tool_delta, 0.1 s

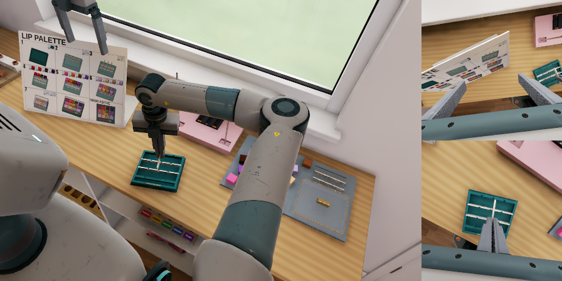R -122 724 563, 0 100 -1, 100 0 -7, 3. L -370 496 820, 0 100 0, 89 0 -45, 128. Base. Camera 813, 4 76 65, 100 -6 0

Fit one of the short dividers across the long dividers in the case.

R503460528501500509497 L500500500500500500500 B500500500
